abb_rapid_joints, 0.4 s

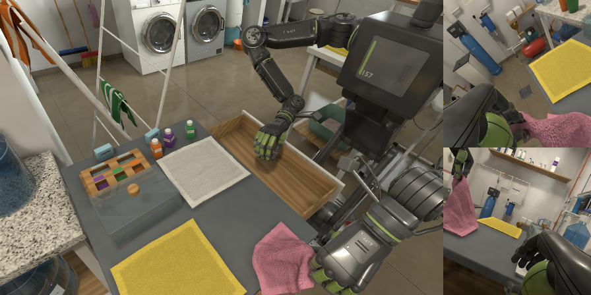R joints 77 44 -123 124 155 68 -50, 472 -91 906, 51 34 -79, 84 1 54, 30, tips 15 24 124, 21 69 125, 4 69 125, -12 70 122, -27 72 109. L joints 68 19 -30 55 35 -74 15, 714 226 1020, 3 -11 -99, -100 -1 -3, 0, tips 17 -30 124, 21 -45 124, 6 -44 124, -13 -47 122, -27 -49 109. Torso joints 448. Base. Camera 982 231 1495, -48 -53 -70, -78 62 6
T_ROB_R: MoveAbsJ [77.4,44.0,-122.6,123.7,155.5,68.0,-49.8], vmax, fine, tool0;
T_ROB_R: g_MoveTo 29.9;
T_ROB_R: Set_thumb [14.9,24.2,124.1];
T_ROB_R: Set_index [21.0,69.2,125.3];
T_ROB_R: Set_middle [3.9,69.0,125.1];
T_ROB_R: Set_ring [-12.3,70.0,122.0];
T_ROB_R: Set_little [-27.5,72.2,108.8];
T_ROB_L: MoveAbsJ [67.9,18.6,-30.5,54.7,34.8,-74.0,15.5], vmax, fine, tool0;
T_ROB_L: g_MoveTo 0.0;
T_ROB_L: Set_thumb [16.9,-29.9,123.9];
T_ROB_L: Set_index [21.1,-45.2,123.9];
T_ROB_L: Set_middle [6.0,-44.0,123.6];
T_ROB_L: Set_ring [-12.6,-46.7,122.0];
T_ROB_L: Set_little [-27.1,-49.3,109.5];
Set_torso [448.3];
Set_base [0.0,0.0,0.0];

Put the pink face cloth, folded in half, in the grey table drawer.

T_ROB_R: MoveAbsJ [77.7,45.7,-122.5,124.2,154.2,65.7,-48.4], vmax, fine, tool0;
T_ROB_R: g_MoveTo 35.2;
T_ROB_R: Set_thumb [14.9,19.2,124.1];
T_ROB_R: Set_index [21.0,74.2,125.3];
T_ROB_R: Set_middle [3.9,74.0,125.1];
T_ROB_R: Set_ring [-12.3,75.0,122.0];
T_ROB_R: Set_little [-27.5,77.2,108.8];
T_ROB_L: MoveAbsJ [68.5,18.6,-30.4,55.5,34.8,-75.2,15.9], vmax, fine, tool0;
T_ROB_L: Set_thumb [20.1,-66.4,107.0];
T_ROB_L: Set_index [17.9,-26.7,114.2];
T_ROB_L: Set_middle [4.7,-37.0,120.2];
T_ROB_L: Set_ring [-12.6,-46.6,122.0];
Set_base [-0.1,0.0,0.0];
